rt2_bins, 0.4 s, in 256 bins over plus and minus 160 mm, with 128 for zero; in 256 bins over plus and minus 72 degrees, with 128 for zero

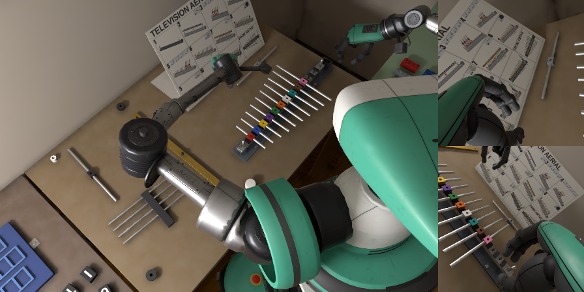R 506 -270 987, 5 7 -100, 62 78 8, 24, tips 15 28 124, 24 67 125, 6 66 125, -10 40 66, -21 39 60. L 586 88 937, 7 -2 -100, -95 29 -7, 24, tips 15 -28 124, 24 -66 126, 7 -67 126, -10 -40 66, -21 -39 59. Base. Camera -100 360 1835, 46 -16 -87, -33 -95 0

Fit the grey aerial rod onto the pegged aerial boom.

0 128 128 128 128 128 128 193 128 128 128 128 128 128 128 128 128 128 128 128 128 128 128 128 128 129 128 128 128 191 128 128 128 128 128 128 128 128 128 128 128 128 128 128 128 128 128 128
